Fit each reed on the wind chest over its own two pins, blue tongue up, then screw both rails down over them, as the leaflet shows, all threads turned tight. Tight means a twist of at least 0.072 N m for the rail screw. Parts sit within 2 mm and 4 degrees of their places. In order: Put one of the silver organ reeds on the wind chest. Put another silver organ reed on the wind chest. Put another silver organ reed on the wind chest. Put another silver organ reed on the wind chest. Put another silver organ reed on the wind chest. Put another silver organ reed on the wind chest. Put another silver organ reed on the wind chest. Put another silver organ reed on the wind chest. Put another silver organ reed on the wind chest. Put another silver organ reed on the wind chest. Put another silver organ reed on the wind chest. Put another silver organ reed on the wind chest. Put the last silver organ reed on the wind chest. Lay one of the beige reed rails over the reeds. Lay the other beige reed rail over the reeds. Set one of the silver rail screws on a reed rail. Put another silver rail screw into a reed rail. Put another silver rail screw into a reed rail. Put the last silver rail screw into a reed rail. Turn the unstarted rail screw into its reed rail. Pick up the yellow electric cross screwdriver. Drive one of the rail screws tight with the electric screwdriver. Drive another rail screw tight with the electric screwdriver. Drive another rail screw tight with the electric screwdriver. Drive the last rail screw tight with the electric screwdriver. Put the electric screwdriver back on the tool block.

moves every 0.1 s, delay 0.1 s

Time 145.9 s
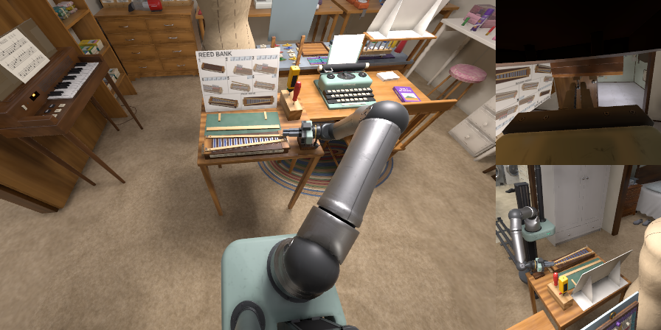C555 R541654408403519517483500401007e583575340

R500500500
hold
R500501500
R500502500
R500503500500500500510
R500502500500500500507
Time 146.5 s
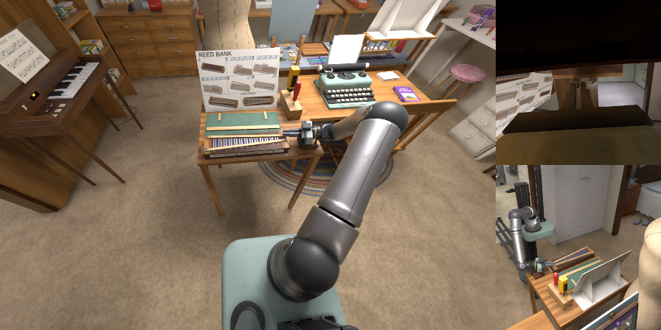C555 R541654408403519517483500401007e583576340

hold
hold
R499498500
R497491499500500499500
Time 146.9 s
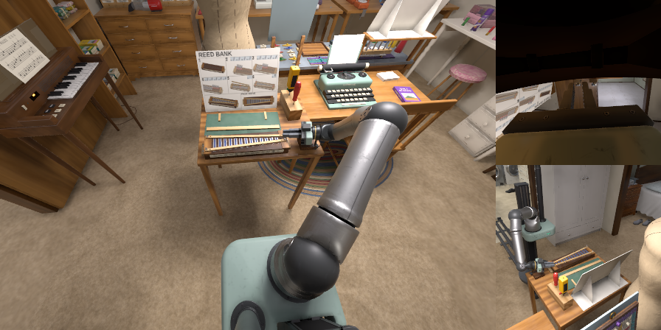C555 R541655408403519517483500401014e583576340

R491484498500500497507
R472484494498500488500
R452490489496500480500
R443496486496500476500
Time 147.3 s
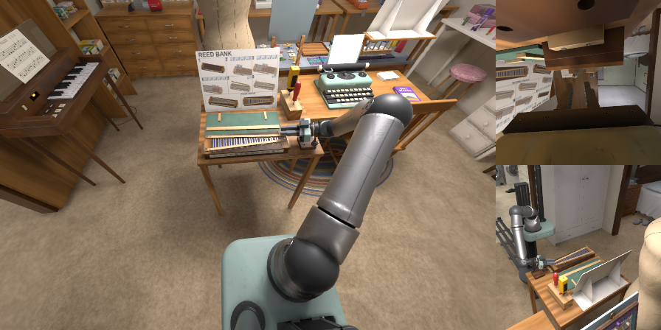C555 R535650407405527516483500401021e577567338

R445502485496500476500
R445503485496500476500
R445503486496500475500
R445503486496500475500
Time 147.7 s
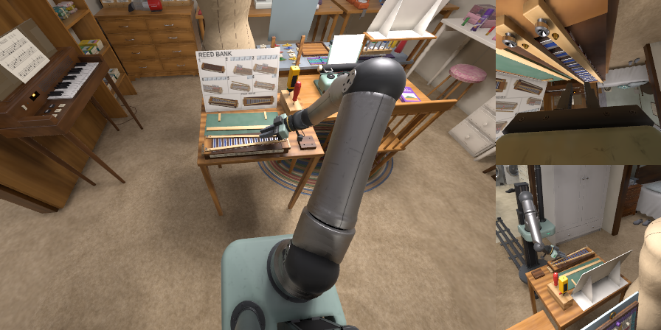C555 R511649401421559514483500402021e555546333

R445503486496500475500
R447502486496500476500
R448501486496500477500
R449501486496500477500
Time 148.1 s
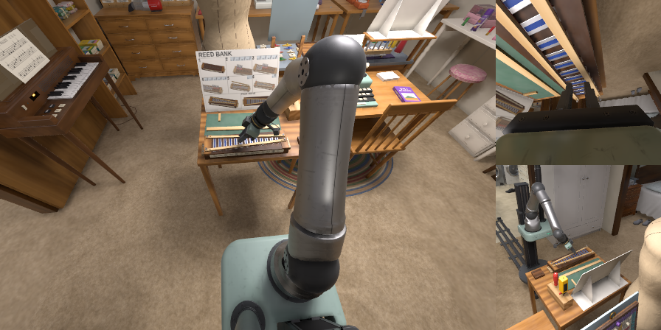C555 R487651395448585509483500401021e529537326

R449501486496500476500
R449501486496500477500
R451501487497500478500
R462500490498500482500
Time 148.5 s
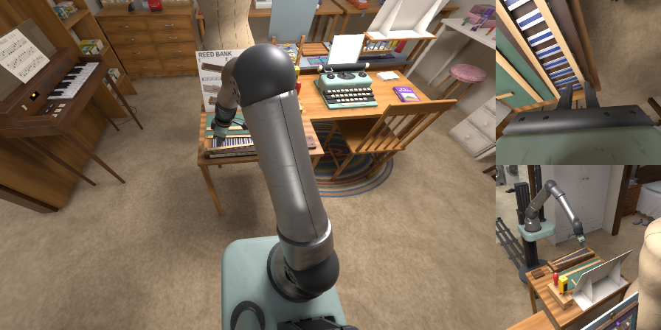C555 R465651389480598503483500401021e501538320

R474500492498500487500
R488500496499501493500
hold
R500500500
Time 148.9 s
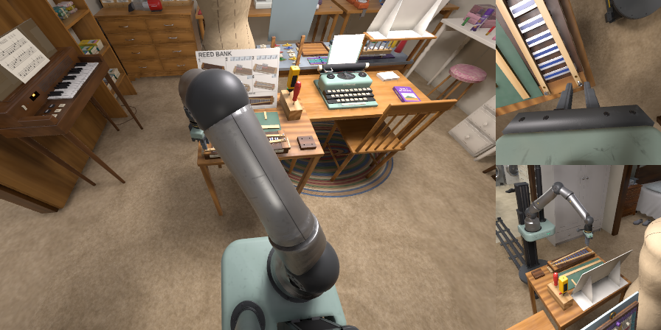C555 R452651386500600501482501402021e486545316

hold
R499501500
R500505500
R500511500499499500500
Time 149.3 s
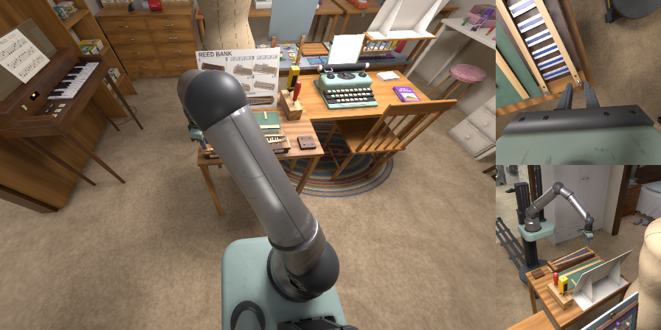C555 R452651386500600501482501402021e486545316

R500511500
R500506500
R500502500
R500501500
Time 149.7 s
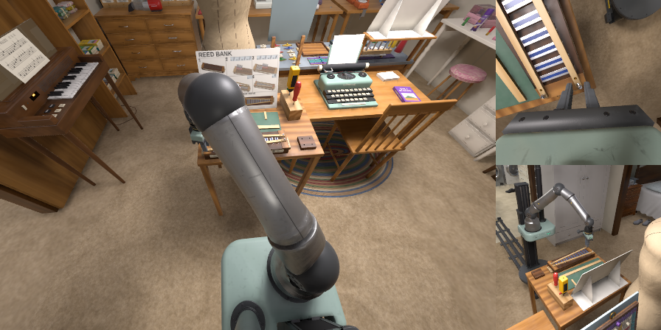C555 R452655386500600500483500401021e485546318

hold
R500500500500500500478
hold
hold
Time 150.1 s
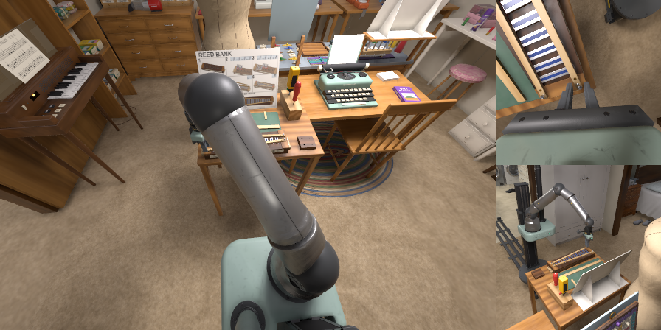C555 R452655386500600500483500401008e485546318

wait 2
R500499499
hold
R500502500
R500504500
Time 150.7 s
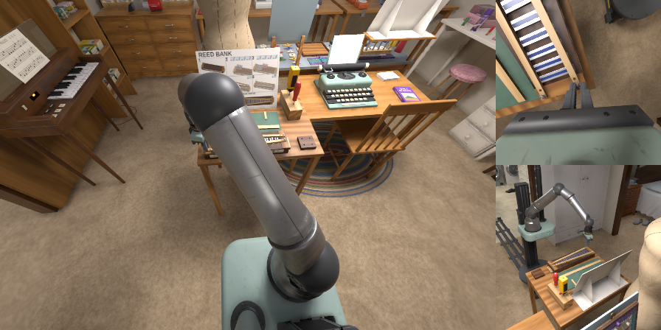C555 R452655385500600500483500401007e485546318

hold
hold
R500500500500500500510
R500500500500500500507
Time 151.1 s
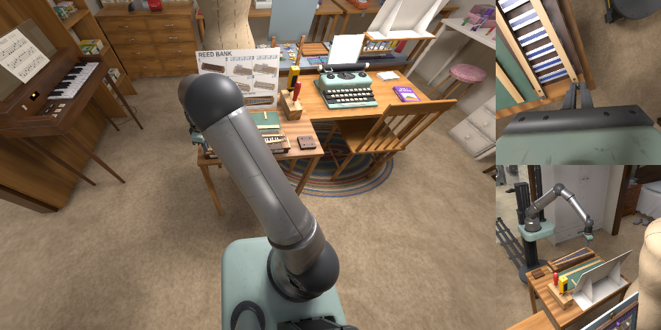C555 R452656385500600500483500401007e485547318

R500499500
R502492502
R505484505502498501517
R521478520506489501500
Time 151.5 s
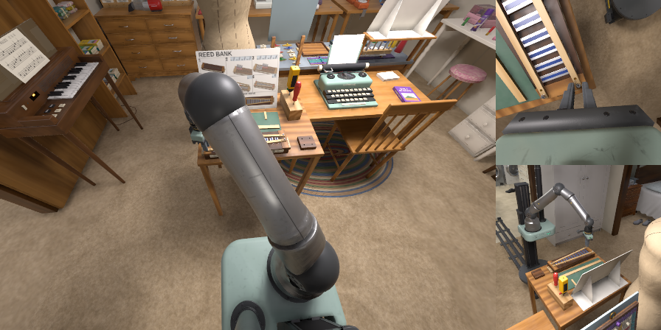C555 R453653386500600500484500401016e485546317

R539477537511480500519
R548478545513476500500
R547479544514476499517
R546480543514477497500
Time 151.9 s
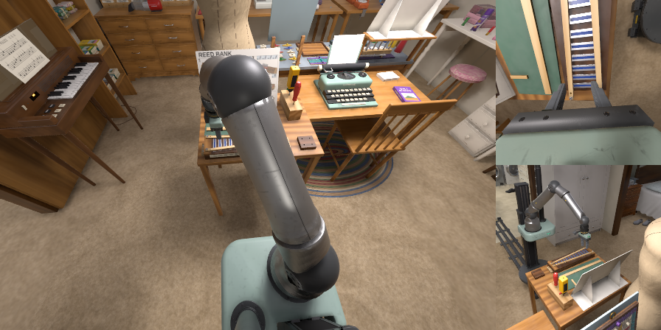C555 R472642404497598519518519403065e498539319

R546480543514477496500
R546480543514477495500
R547480544515478494500
R545480543515479493500
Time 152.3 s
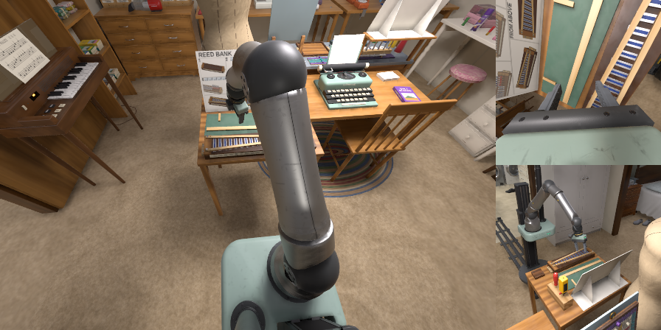C555 R490635421495593535547534418065e508537321

R545480543514479492500
R546479543514479491500
R547480543515480490500
R546480542516481489500
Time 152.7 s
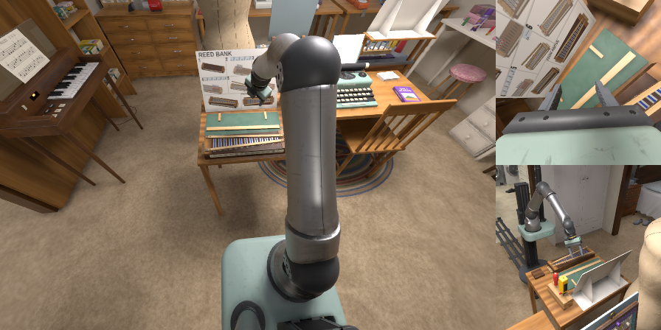C555 R510626439492585553574540446065e522538326

R546479542516481488500
R546479542515482487500
R546478543516483486500
R545479542516483485500
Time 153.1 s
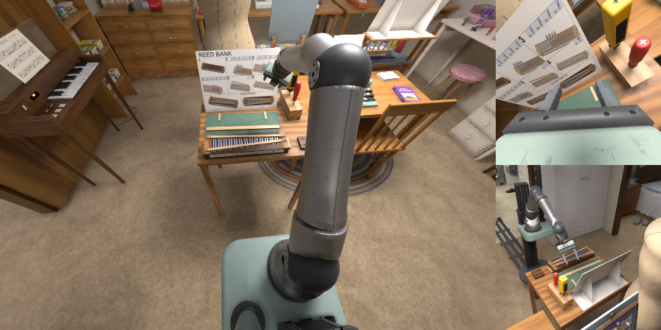C555 R531616458490572568592533478065e539542332

R546480542516484485500
R545483542516485484500
R543487541516487484500
R533496531512491488500
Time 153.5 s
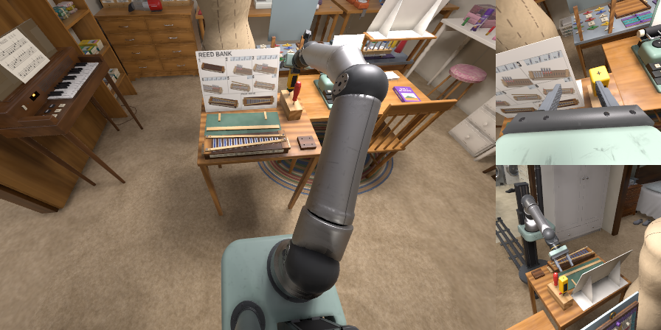C555 R551608476488557581599511507065e556554339

R522506519508494492500
R509507509
hold
R498501500501500500500
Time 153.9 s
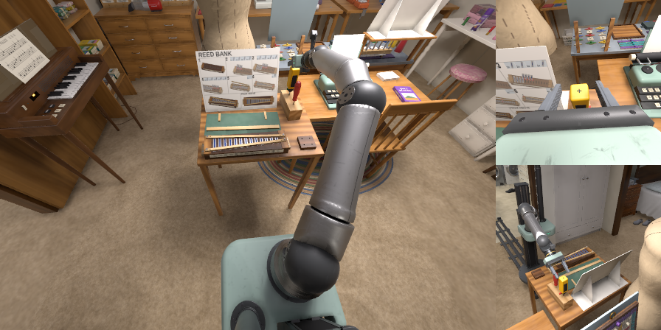C555 R559609484487550585599500515065e565566344

hold
hold
hold
R500500500
R500506502
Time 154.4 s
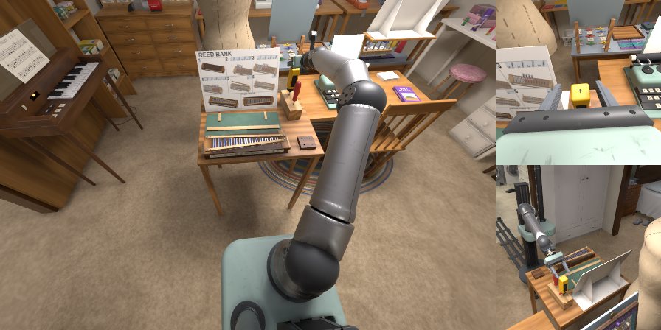C555 R559610483487550586599500515065e565566344

R499520507
R498530510
R498527509
R499517506
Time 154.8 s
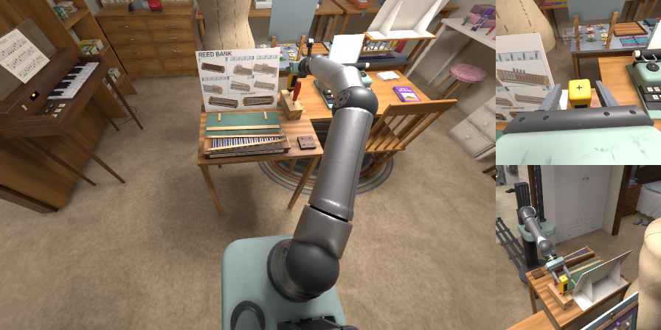C555 R559619486487550586599500515065e565571347

R499510504
R499505502
hold
hold
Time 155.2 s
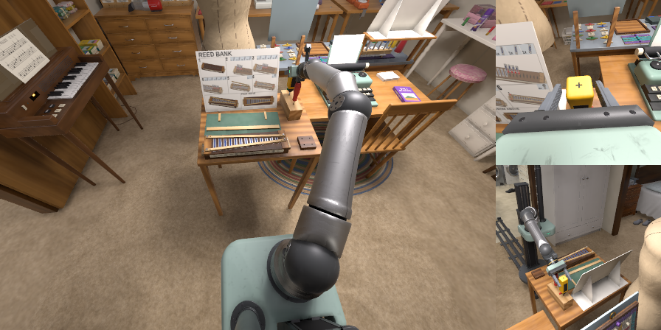C555 R558622488487550586599500515065e565575349

R500500500500500500460
R501500500500500500460
R500500500500500500477
hold
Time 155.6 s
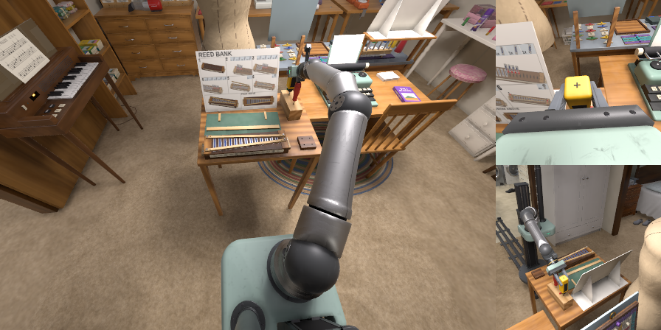C555 R558622488487550586599500515041e565575349

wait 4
R500489500
R500475500
R500456499
R500448499
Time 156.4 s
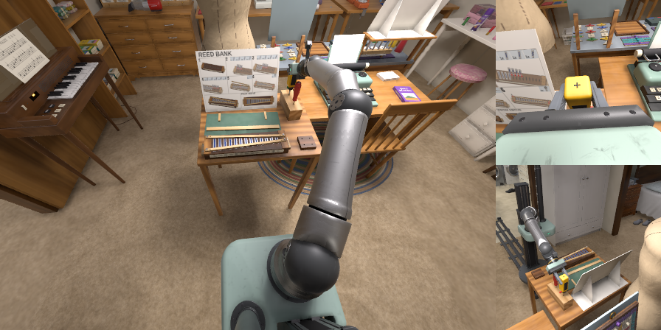C555 R558618488487550586599500515041e564573348

R500454499
R500465499
R500461498
R499448494
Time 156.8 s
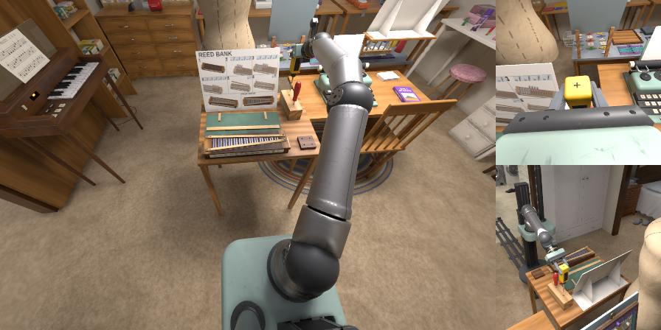C555 R558599488487550586599500515041e560568347

R497442486
R496447479500499500500
R493462467500498500500
R490480458500498500500e513453455
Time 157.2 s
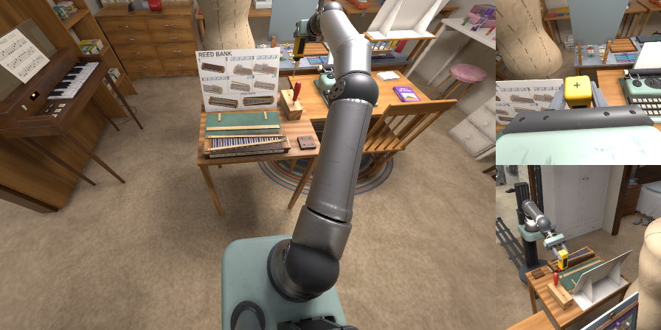C555 R557576482487550586599500515041e558559342

R489499451500498500500
R488516449500497500500
R488526448
R489530448499498500500
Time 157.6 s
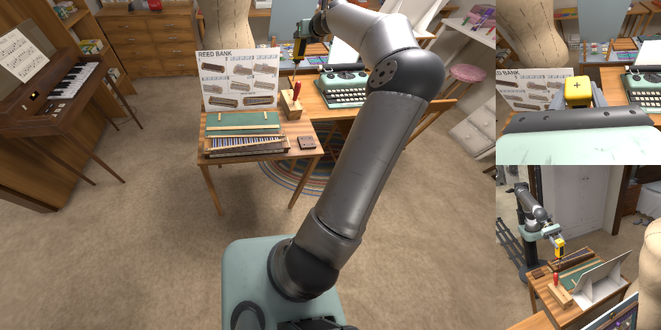C555 R552574462484549585598500518041e563539321

R488530448499497500500
R489530449
R489530450500498500500
R488530450500497500500
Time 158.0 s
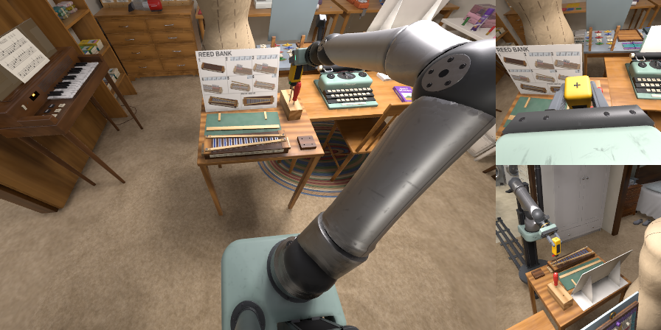C555 R547587439482550585598500521041e567530304

R490531452
R490531455500498500500
R492526467500498500500
R496520480
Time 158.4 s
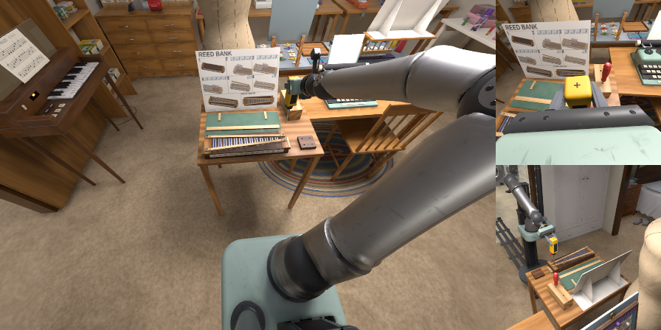C555 R542601418480550584597499524041e572528291

R498512491
hold
hold
hold
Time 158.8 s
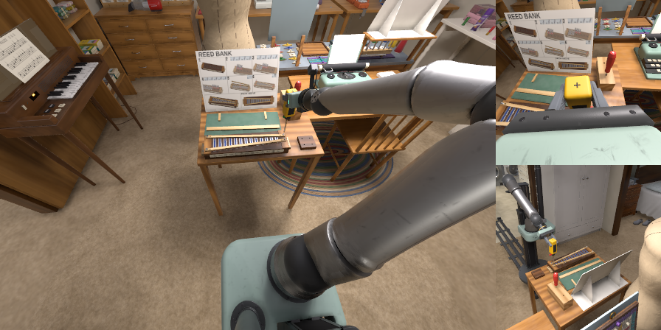C555 R541607412479550584597499525041e574528290

R499501499496497499500
R498502498493494499500
R499501499496496499500
hold
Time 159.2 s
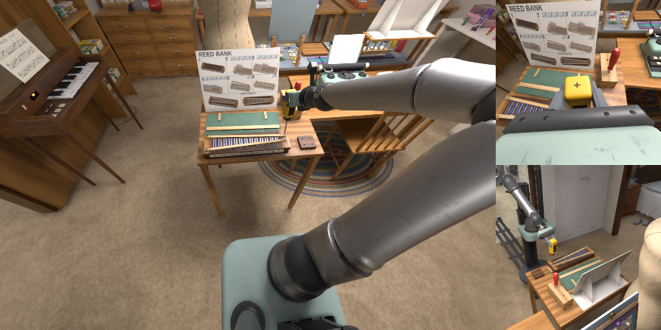C555 R541608412475555579595500530041e575529290

hold
hold
R500501499
R500503499
R500505500
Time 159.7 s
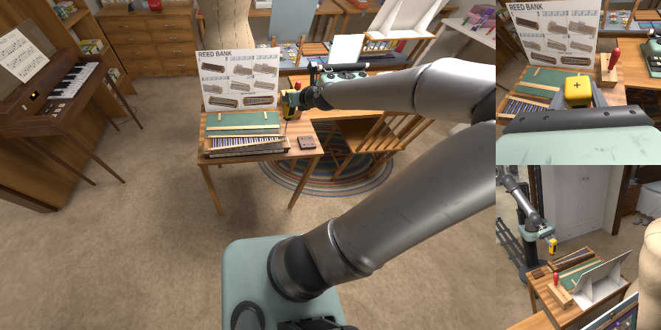C555 R541608412475555580595500530041e575529290

R500504500
hold
R500500499
hold
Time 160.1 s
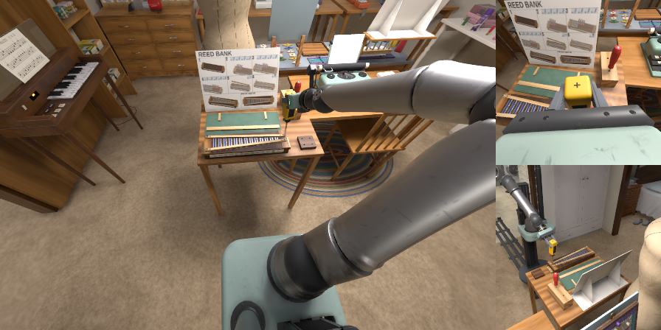C555 R541610412475555580595500530041e576530291

hold
R500502500
R500504500
R500503500
hold
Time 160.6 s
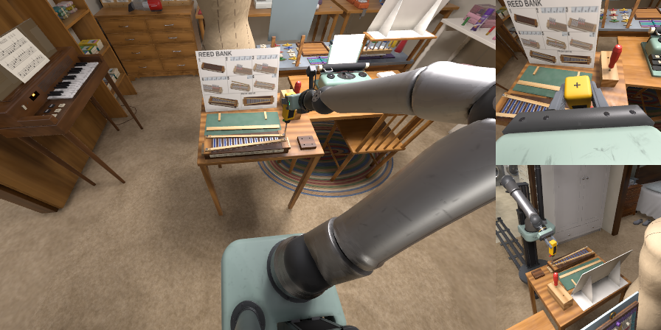C555 R540611412475555580595500530041e576530292

R500500500
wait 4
R500500499
hold
R500500500
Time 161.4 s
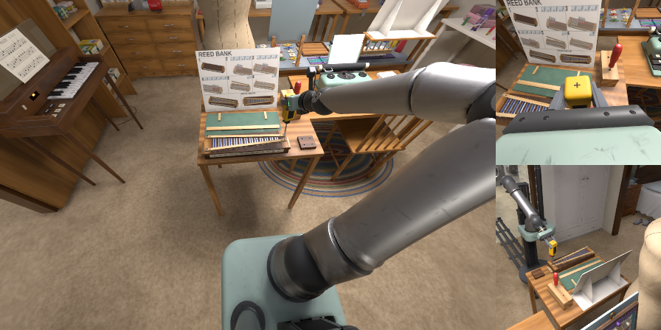C555 R540611412475555580595500530041e576530292

hold
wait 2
R500500500
hold
hold
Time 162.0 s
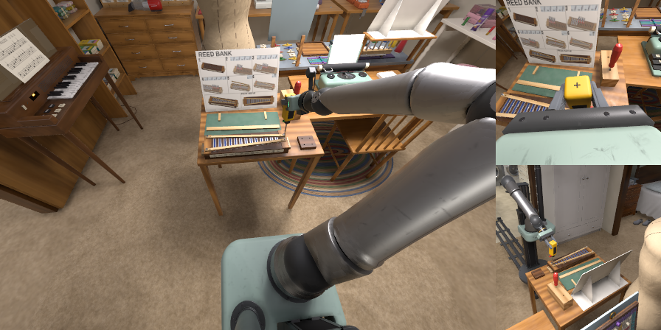C555 R541612412475555580595500530041e576530292

R500500499
hold
hold
hold
R500500500
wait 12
R500494500
R500490500
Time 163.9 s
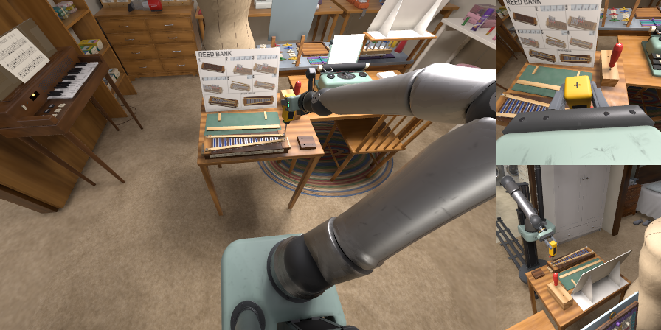C555 R541612412475555580595500530041e577530292

R500488499
R501489500
R500493501503500501500
R501497501506500503500
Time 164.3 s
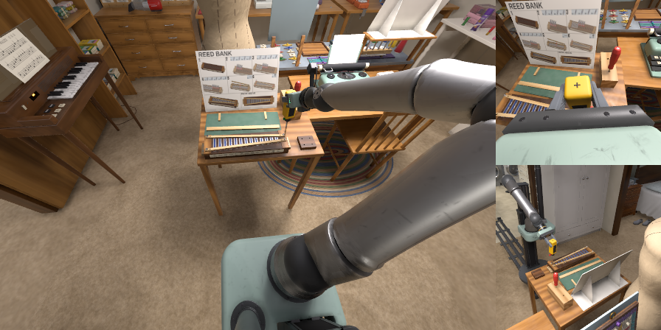C555 R541608412475555580595500530041e575529290

hold
R500498500
hold
R501499500501500500500
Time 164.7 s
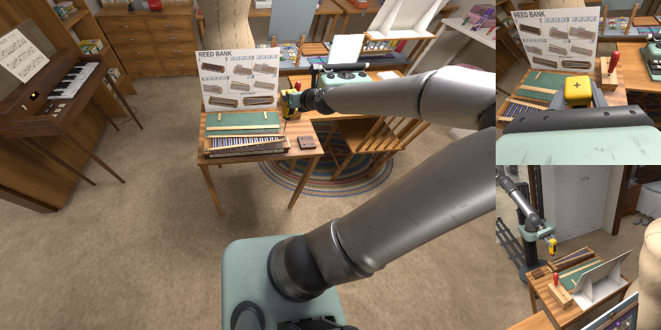C555 R541607412474550582595501530041e579531290

hold
hold
R499502499
R499505499
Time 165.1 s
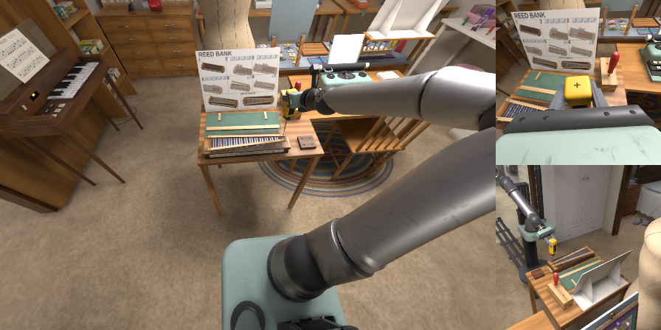C555 R541607412474550583595500530041e580531290

R500505500
R500504500
R500502499
hold
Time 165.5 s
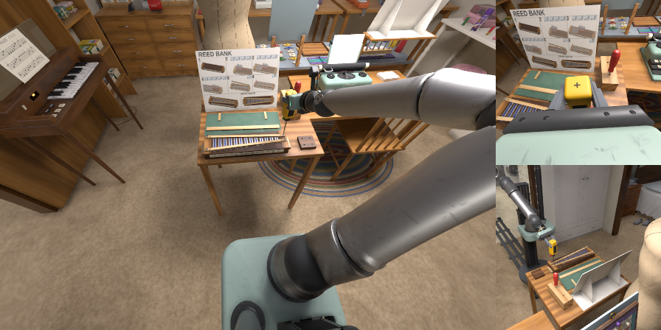C555 R541609412474550583595500530041e580532291

hold
hold
R500504501
R500506501
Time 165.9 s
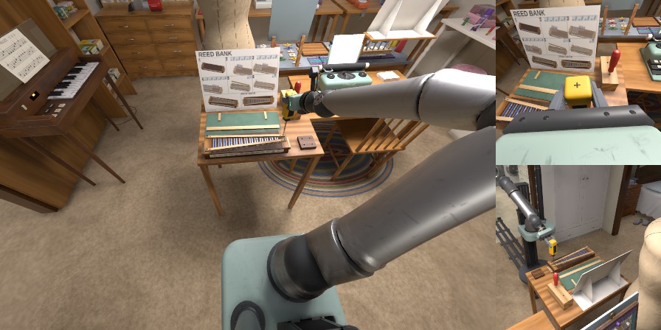C555 R541609412474550583595500530041e580532291

R500507500
hold
hold
R500507501
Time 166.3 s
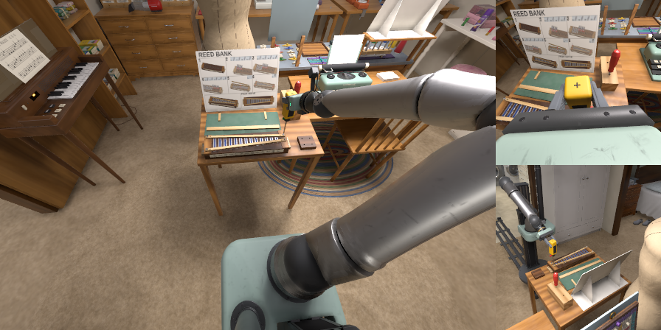C555 R541609412474549583595500530041e580532291

hold
R500508501
hold
hold
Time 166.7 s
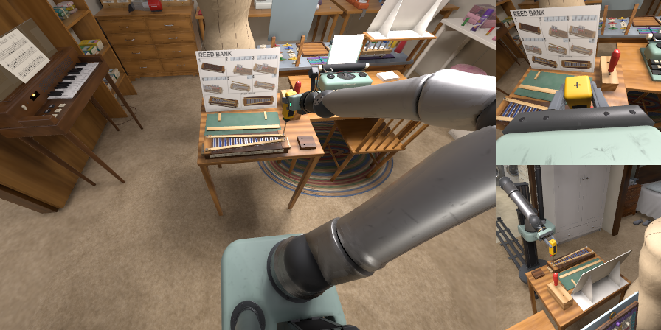C555 R541609413474549583595500530041e581532291

hold
hold
hold
hold
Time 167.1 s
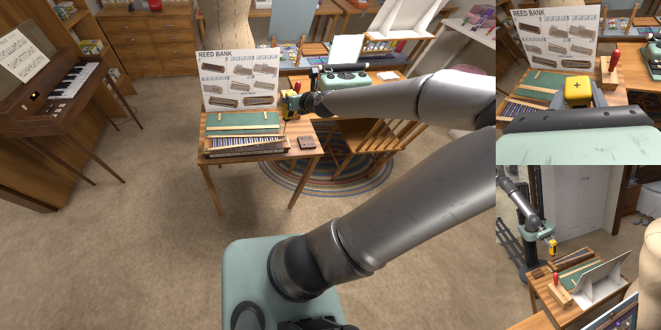C555 R541609412474549583595500530041e581532291

R500508500
hold
hold
hold
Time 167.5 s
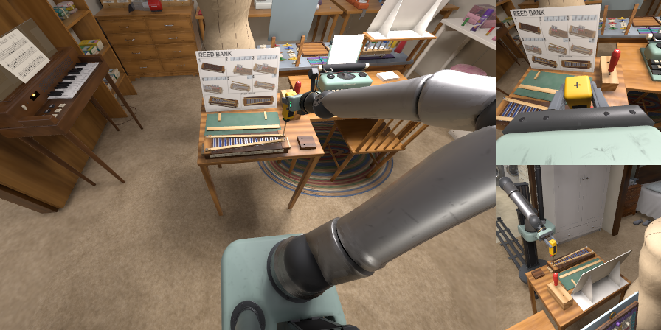C555 R541610412474549583595500530041e581532291

R500508501
hold
hold
hold
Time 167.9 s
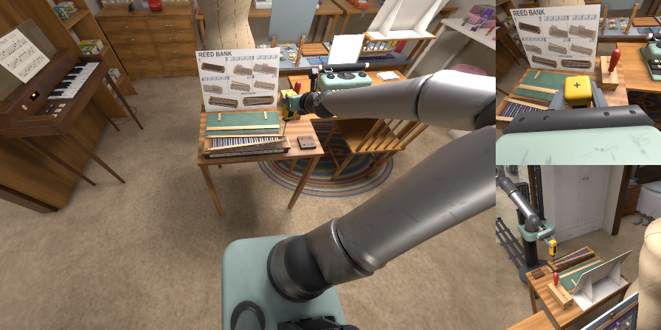C555 R541610412474549583595500530041e581532292

hold
hold
hold
R500507500
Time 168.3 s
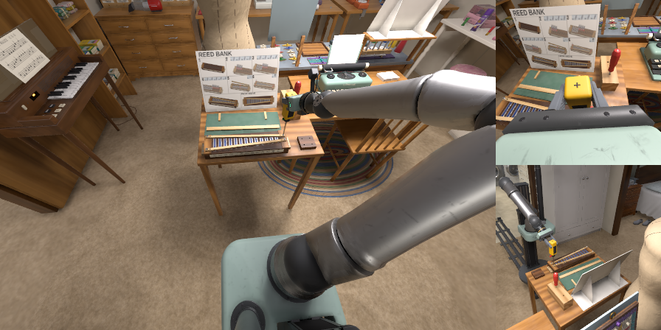C555 R541610412474549583595500530041e581532292

hold
hold
hold
hold
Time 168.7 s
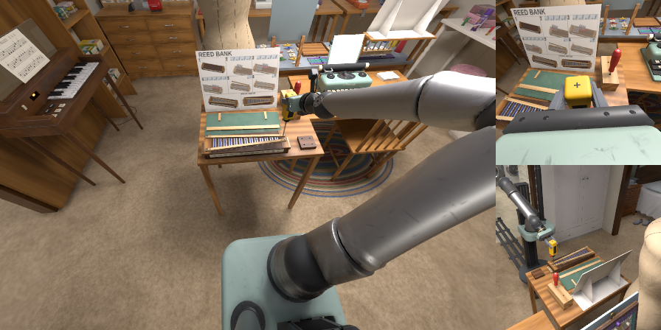C555 R541610412473549583595500531041e582533292

hold
hold
hold
hold
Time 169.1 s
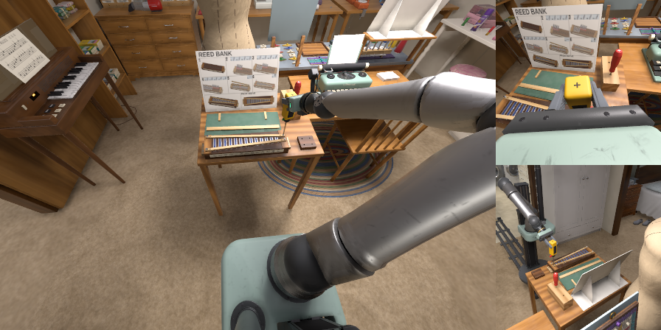C555 R541610412472549583595500532041e582533292

hold
R500502501499499500500
R499498500499496500500
R500492500
R500487498
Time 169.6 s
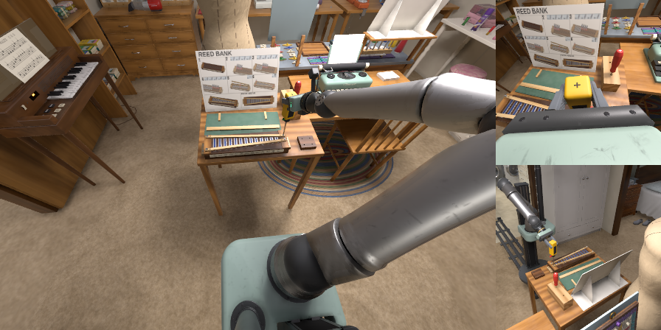C555 R540610412470550581594500535041e584535290

R500489492500501500500
R503494485500503500500
R503498483500504500500
R502502486500503500500
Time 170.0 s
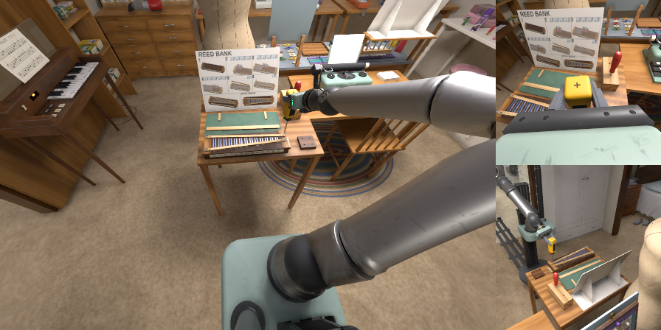C555 R541606409471550582594500533041e582532286

R501503491
hold
hold
hold
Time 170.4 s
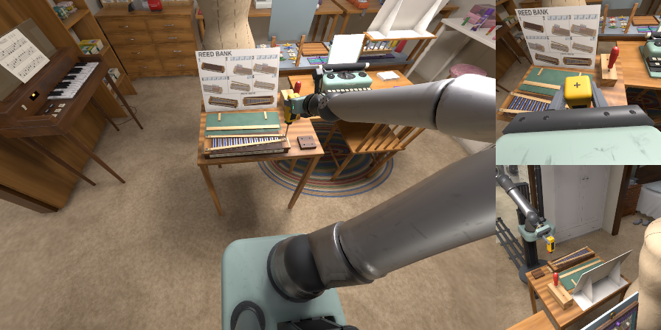C555 R541607405473550582595500531041e581530283

R500502501
R500505502
R500506501
R500504500
